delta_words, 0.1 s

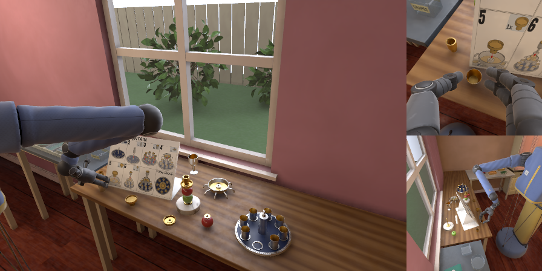R -587 838 1173, 17 77 62, 97 -1 -26, 47, tips 0 -36 177, 15 35 178, -15 34 178. Base. Camera 898, -2 44 90, 100 4 0

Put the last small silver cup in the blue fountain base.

R right 2 down 18 away 3 tipaway 0 open 1t500500500i500500500m500500500 B500500500
